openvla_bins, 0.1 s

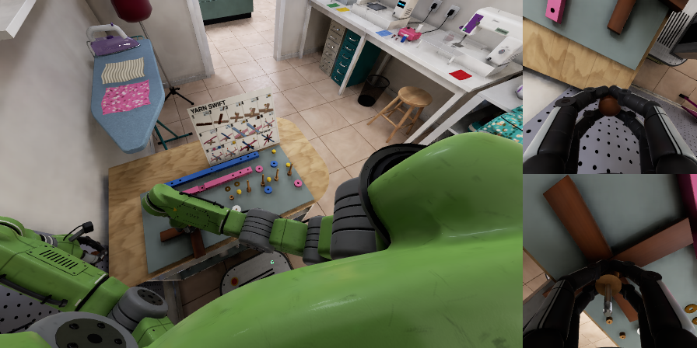R -296 205 731, 0 51 86, 9 -86 51, 0, tips 19 -8 147, 18 7 146, -18 10 147, -18 -14 146. L -510 255 537, 0 51 86, 74 58 -35, 0, tips 19 5 146, 18 -8 145, -18 -13 147, -18 12 146. Base. Camera 785, 0 -51 -86

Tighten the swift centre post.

128 128 128 128 151 167 0 128 130 128 128 125 127 128 126 127 128 130 128 128 128 128 128 128 128 0 128 128 128 128 128 128 128 128 128 128 128 128 128 128 128
